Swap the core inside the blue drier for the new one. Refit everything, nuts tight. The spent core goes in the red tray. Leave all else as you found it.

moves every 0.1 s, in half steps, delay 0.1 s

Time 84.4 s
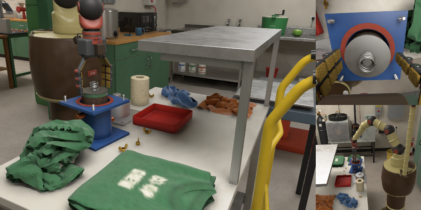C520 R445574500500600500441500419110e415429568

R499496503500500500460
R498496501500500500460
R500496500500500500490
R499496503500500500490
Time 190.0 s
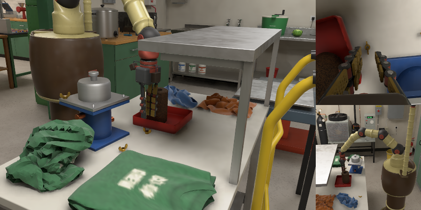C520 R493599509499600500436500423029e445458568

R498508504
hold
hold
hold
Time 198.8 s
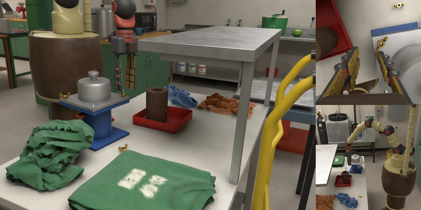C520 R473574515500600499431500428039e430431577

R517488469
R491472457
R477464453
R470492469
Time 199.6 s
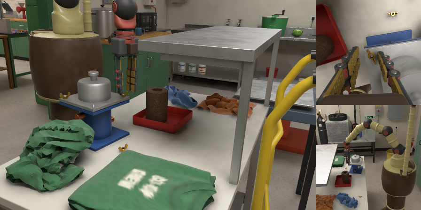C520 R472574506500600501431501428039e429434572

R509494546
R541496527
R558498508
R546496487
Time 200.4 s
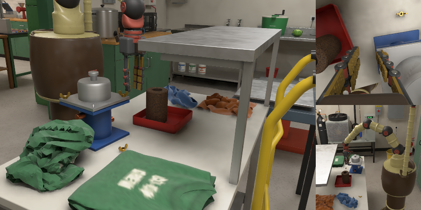C520 R478572509500600500431500428038e432433575

R470526492
R467530522
R468510544
R485494553
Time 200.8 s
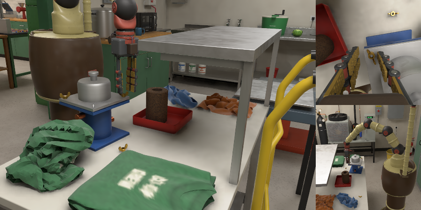C520 R472575506500600501431501428039e429434572

R507494547
R540496528
R559498509
R547494486
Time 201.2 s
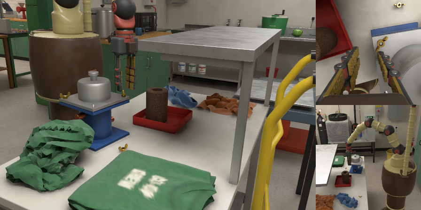C520 R473574515500600499431500428039e430431577

R517488467
R491472457
R478462455
R471490471
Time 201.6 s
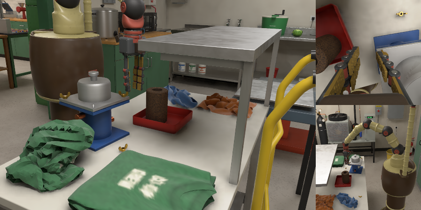C520 R478572509500600500431500428038e432433575

R474526487
R483530498
R496510500
hold
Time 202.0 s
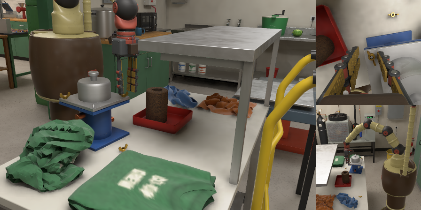C520 R473574505500600501431501428039e430435571

hold
hold
hold
R482496525
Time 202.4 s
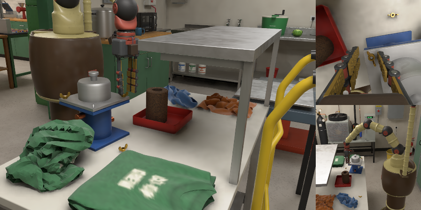C520 R473574505500600500431500428039e430435572

R470496548
R483496554
R510496545
R541498527
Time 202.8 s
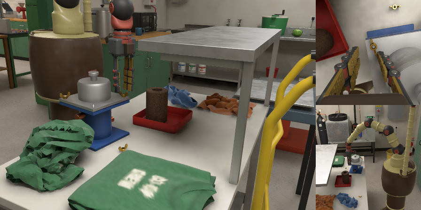C520 R470574511501600500431500428039e428431575

R559498509
R546494487
R516486468
R489472458
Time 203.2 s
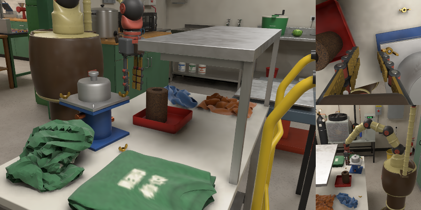C520 R479574514500600500431500428039e433433576

R478464455
R471490471
R472524491
R467530522
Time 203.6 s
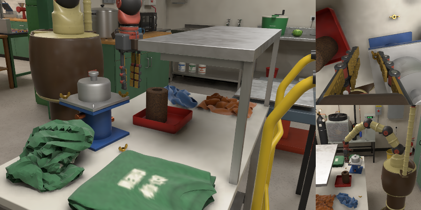C520 R476570505500600500431500428039e430433573

R465510544
R484494551
R509494546
R541498527
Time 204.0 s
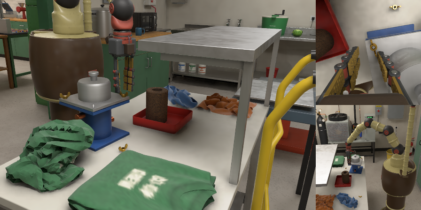C520 R470575511500600500431500428039e428431575

R557498510
R546494487
R518488468
R492472456
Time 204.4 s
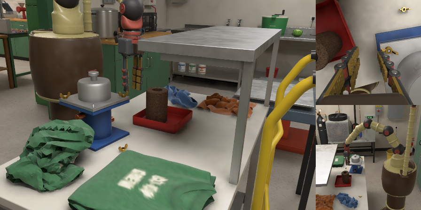C520 R477575514500600500431500428039e433433576

R479462452
R472490468
R472526491
R471530517
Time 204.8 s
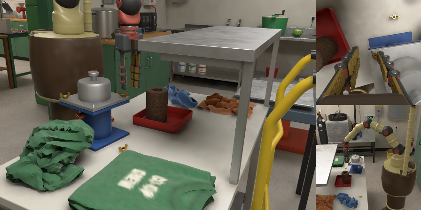C520 R476571505500600500431500428039e430433573

R474508534
R484494540
R493494532
R500496496
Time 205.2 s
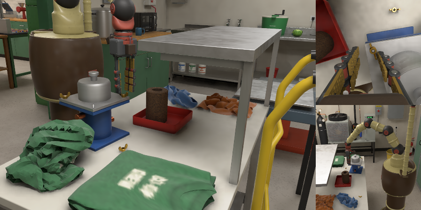C520 R471575510501600500431500428039e428432574

R502498460501500502487
R502508460
R500518484
R499512503
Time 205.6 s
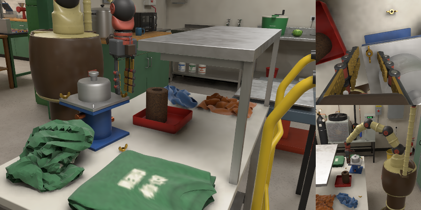C520 R471576505500600500431500428039e429435571

hold
hold
R499496503499500498474
hold
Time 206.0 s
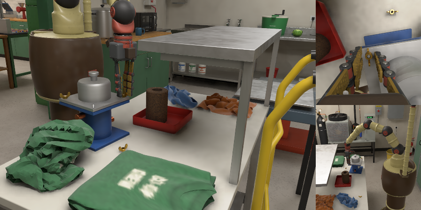C520 R471577505500600500431500428026e429436571

hold
hold
hold
hold
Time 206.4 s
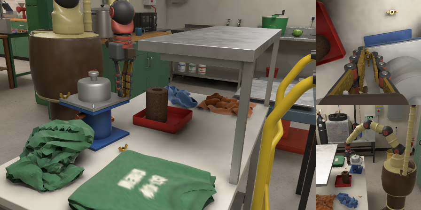C520 R471578505500600500431500428014e429436571

R502496503500508500500
R502496503500546500500
R500496504500586500500
R500496504500608500500
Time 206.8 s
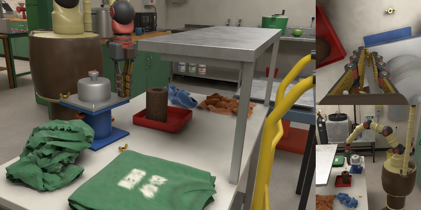C520 R471578505500600500423500437013e429436571

R500496504500614500500
R500496504500616500500
R500496504499616498500
R500496504497616499500
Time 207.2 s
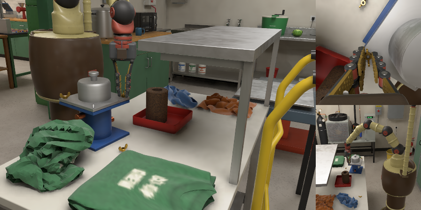C520 R471578505500600500401500510013e429437571

R500496504500616500500
R500496504500614500500
R500496504500614500500
R500496504500614500500
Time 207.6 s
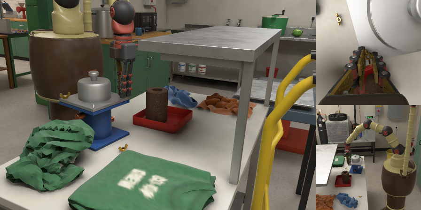C520 R471578505500600500439500579014e429436571

R500494504500608500500
R500494504497570499500
R500494504497530499500
hold
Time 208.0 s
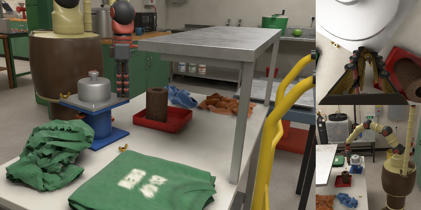C520 R471578505500600501500499600013e429436571

hold
R500494504500502500515
hold
hold
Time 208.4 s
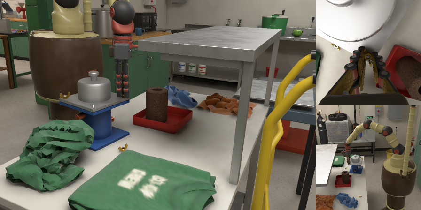C520 R471578505500600500506500600013e429436571

hold
hold
hold
R498494501
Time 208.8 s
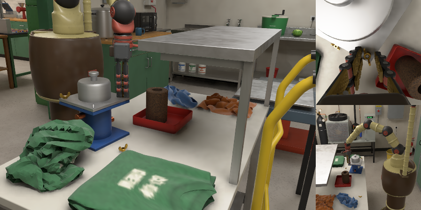C520 R471577505500600500506500600029e429436571

R498472501
R500448500500496500500
R501440486500482500500
R501454469500466500500
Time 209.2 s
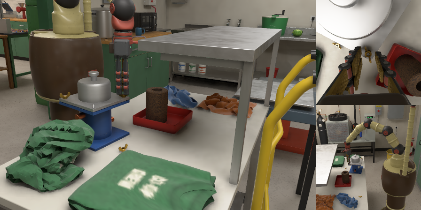C520 R471573505500600500505500600029e428433572

R502486436500448500500
R505518411500436500500
R507552405500428500500
R505572411500426500500
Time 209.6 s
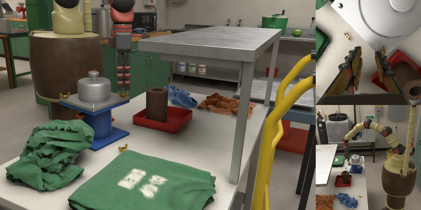C520 R472569493500600500472500596029e428438566

R502590429499434498500
R502598448497450499500
R501600467497472499500
R501592478
